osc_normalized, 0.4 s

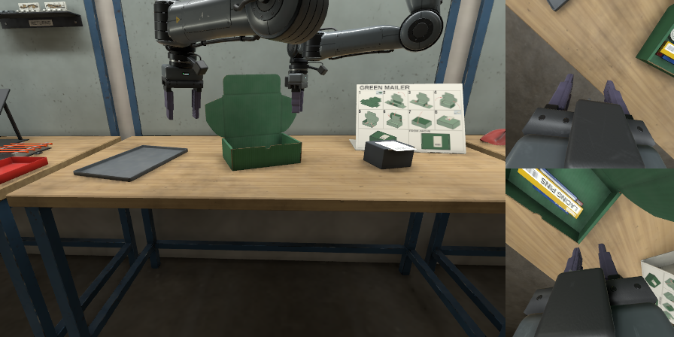R 337 -200 194, -1 1 -100, 40 -92 -1, 33. L 386 237 220, 17 1 -99, -21 -98 -5, 60. Base. Camera -277 594 323, 69 -64 -34, -68 -73 -2

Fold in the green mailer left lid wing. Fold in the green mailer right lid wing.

[-0.101, -0.340, -0.111, 0.009, 0.004, 0.435, 0.29, 0.221, -0.186, -0.069, 0.030, 0.030, -0.415, -0.19, 0.000, 0.000, 0.000]
